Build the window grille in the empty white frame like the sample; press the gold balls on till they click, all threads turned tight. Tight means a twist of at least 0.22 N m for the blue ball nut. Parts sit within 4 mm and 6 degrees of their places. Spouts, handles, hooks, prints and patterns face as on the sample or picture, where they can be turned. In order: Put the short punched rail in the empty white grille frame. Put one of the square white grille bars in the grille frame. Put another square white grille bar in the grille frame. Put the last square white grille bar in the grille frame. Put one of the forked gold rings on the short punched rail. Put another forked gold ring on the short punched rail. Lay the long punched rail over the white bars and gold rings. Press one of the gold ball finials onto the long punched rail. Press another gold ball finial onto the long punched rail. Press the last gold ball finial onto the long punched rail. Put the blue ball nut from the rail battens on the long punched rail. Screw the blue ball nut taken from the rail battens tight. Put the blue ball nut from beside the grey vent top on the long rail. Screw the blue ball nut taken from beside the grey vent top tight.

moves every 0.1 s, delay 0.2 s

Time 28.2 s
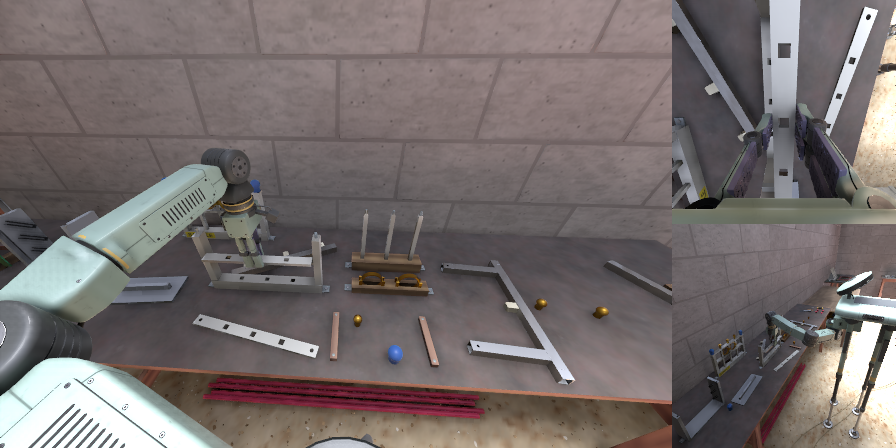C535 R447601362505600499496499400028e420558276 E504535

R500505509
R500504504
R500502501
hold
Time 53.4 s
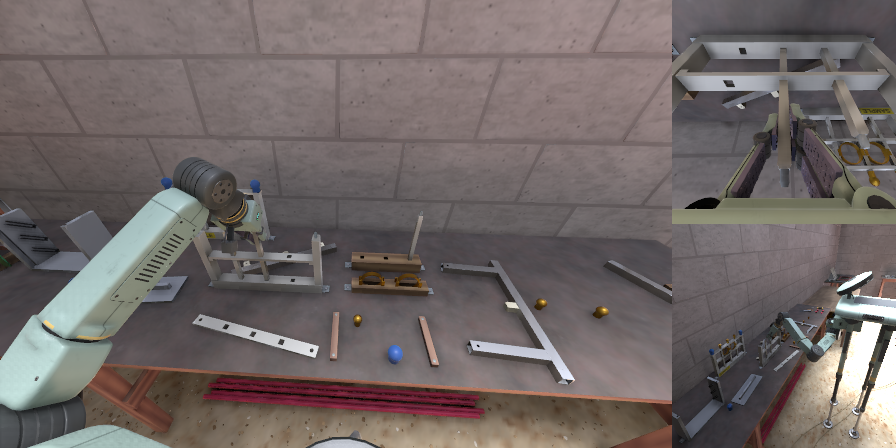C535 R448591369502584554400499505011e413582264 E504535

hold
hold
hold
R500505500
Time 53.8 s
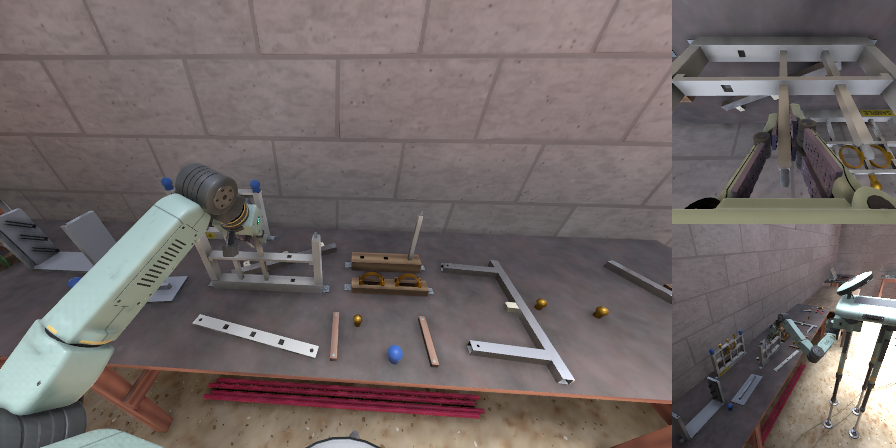C535 R448592369502584554400499505011e413583263 E504535

R500510500
R500511500e500512499
R500510500500500500519e500511499
R500506500
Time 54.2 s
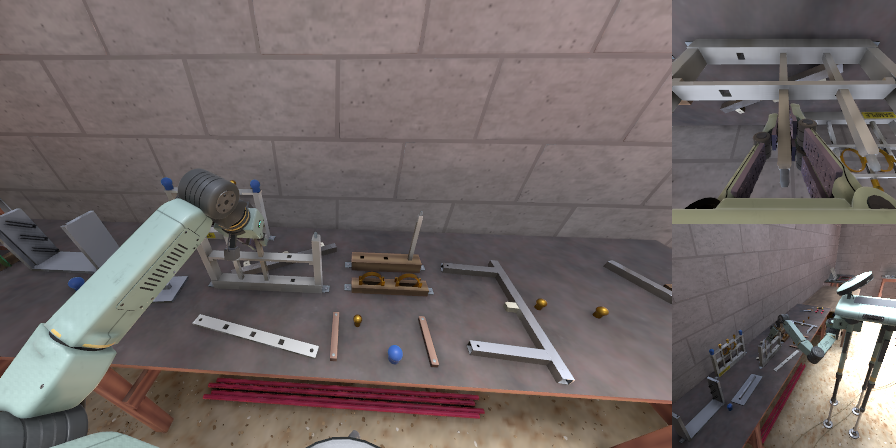C535 R448595369502584554400499505011e413585263 E504535

hold
hold
hold
hold
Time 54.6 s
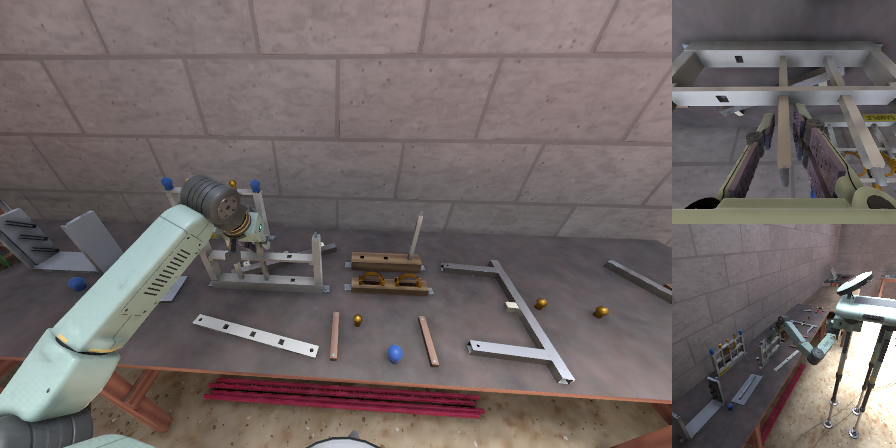C535 R448597369502584554400499505028e413587263 E504535

hold
hold
hold
hold
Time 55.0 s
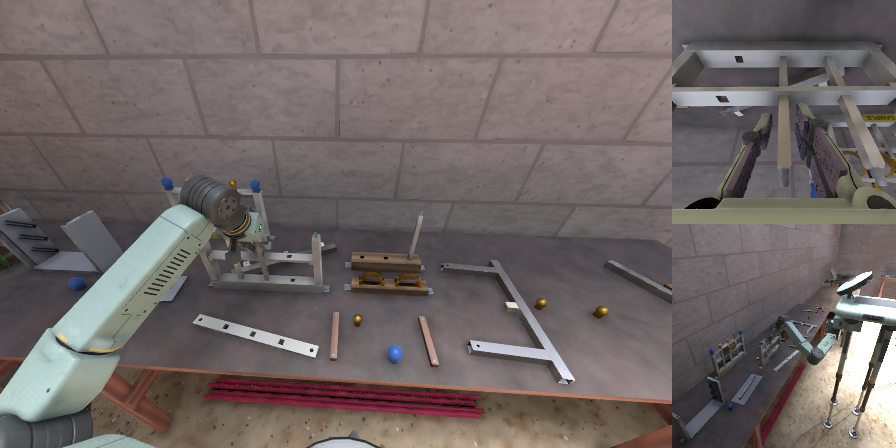C535 R448597369502584554400499505030e413587263 E504535

R500493495500500500512
R500484489
R499475483
R500469479
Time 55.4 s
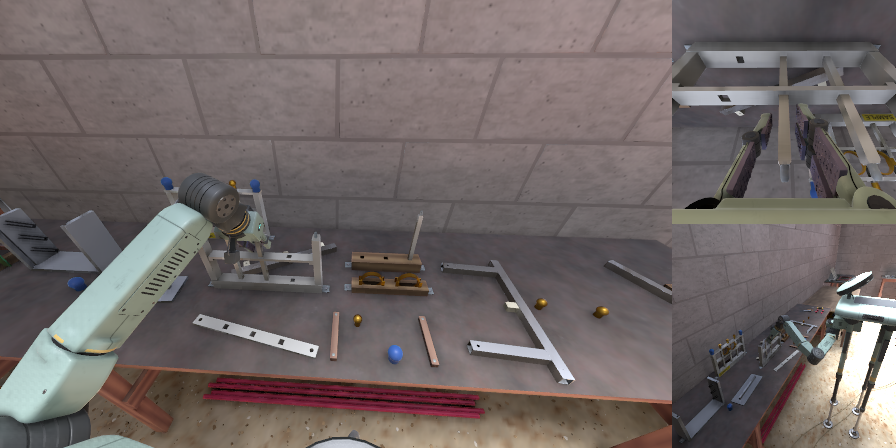C535 R448595367502584554400499505030e413587262 E504535

R501464474
R506463471500500499500
R523470477
R540480487
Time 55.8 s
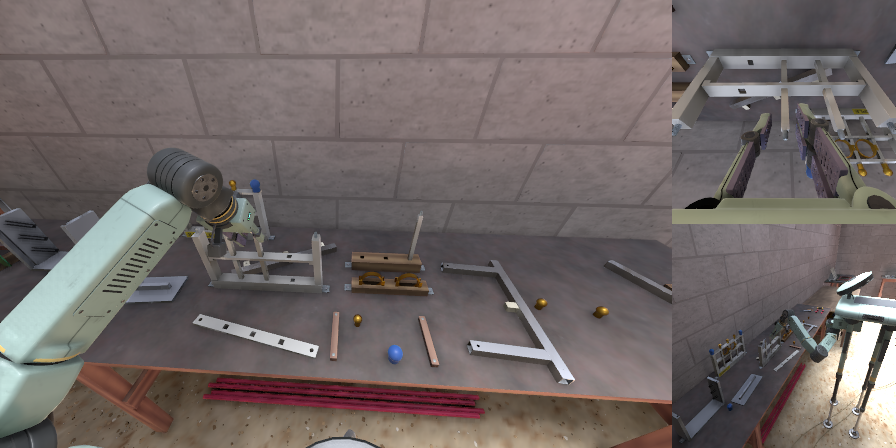C535 R448581357502584554400499505034e412580258 E504535

R552488496
R554494501
R554498504
R555500506
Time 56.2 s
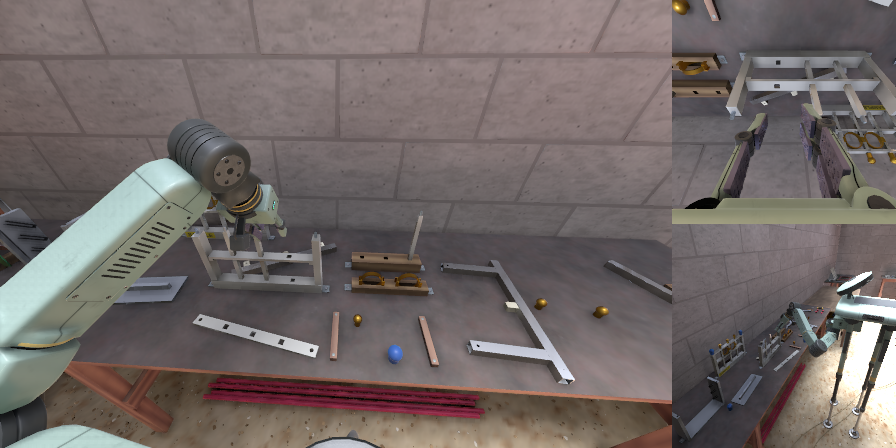C535 R466573353502584554400499505042e413571261 E504535

R554500506
R554500506
R553500506
R555501506
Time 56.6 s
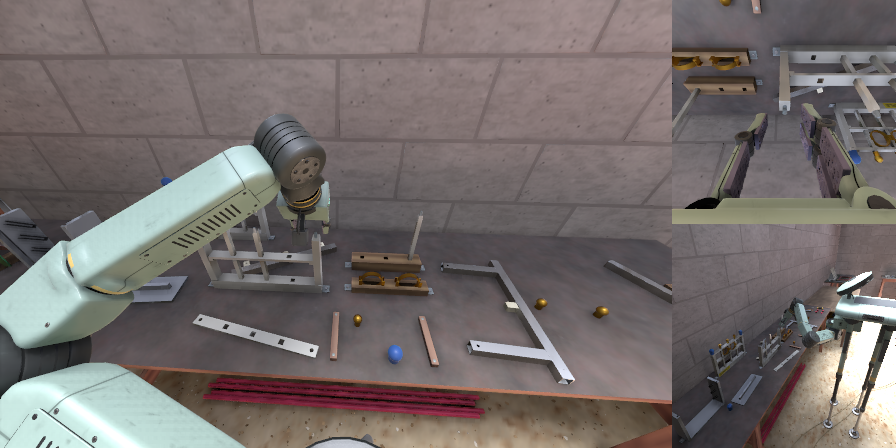C535 R490573355502584554400499505042e419560275 E504535

R555502508e529481539
R554504509
R552507511
R552509513e537495540
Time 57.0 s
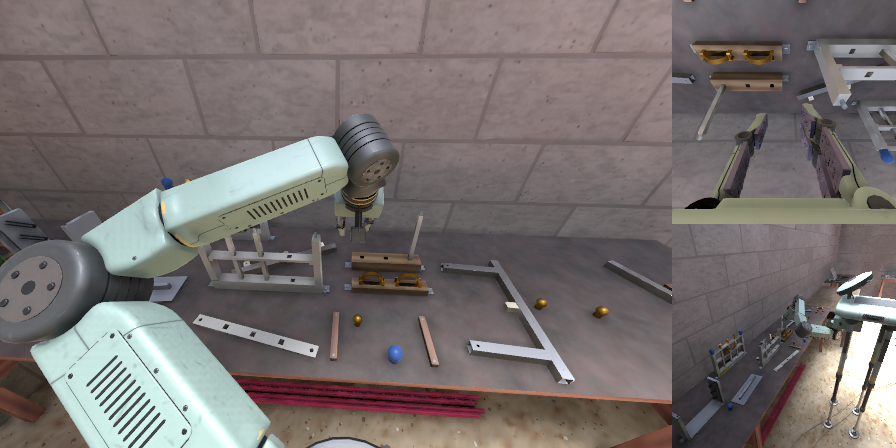C535 R511574358502584554400499505042e431550291 E504535

R550512515501500499500e538508543
R549516517e539507538
R548518519
R546519520
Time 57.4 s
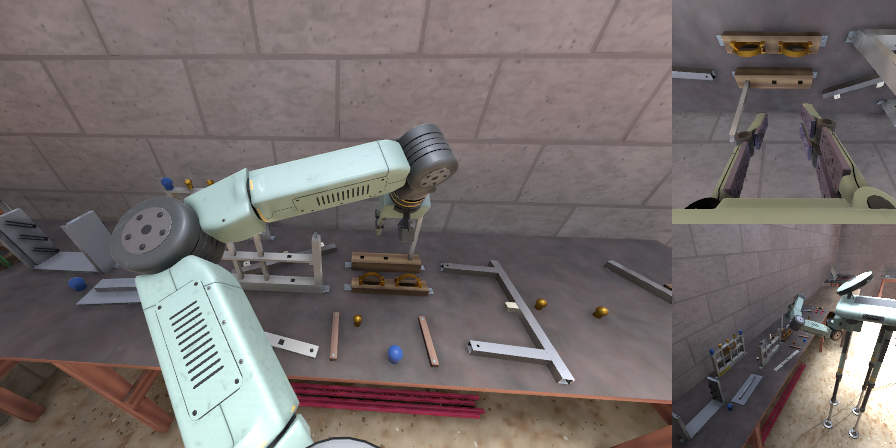C535 R536579364502584554400500504042e447547309 E504535

R544520521
R538520520
R525517517500501499500
R511513513
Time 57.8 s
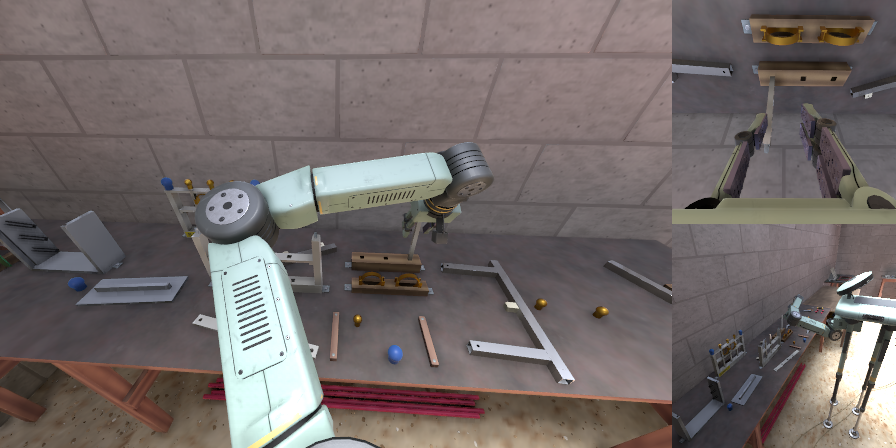C535 R555587373502584554400499504042e464547321 E504535

R503508508
hold
hold
hold
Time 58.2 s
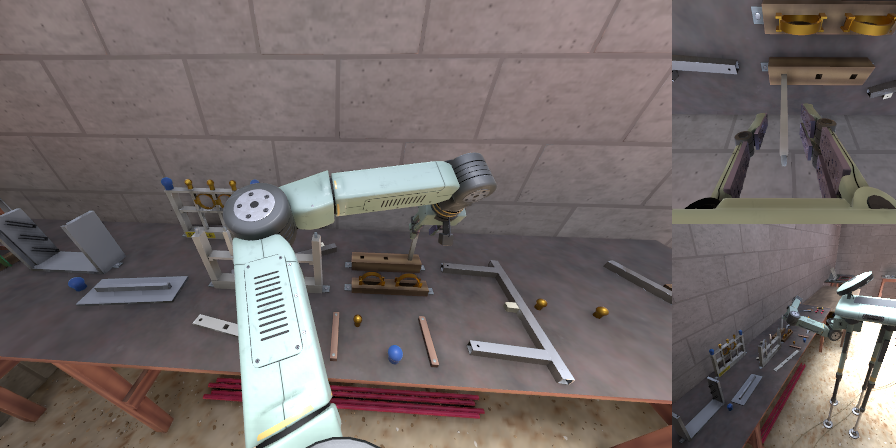C535 R561592378503584554400500505042e471550325 E504535

hold
hold
R500504508500500500485
R501508516
R501511521
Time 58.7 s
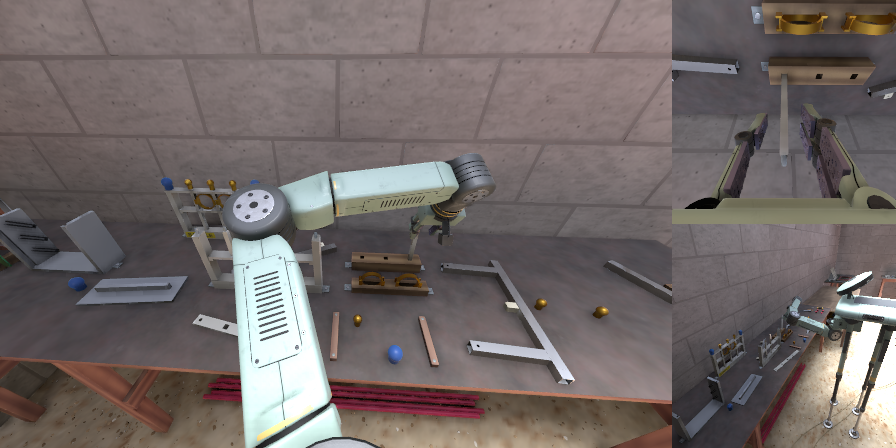C535 R561592378503584554400500505042e471550325 E504535

R501512523501500500481
R501510520
R501507515
R500503508500500500500
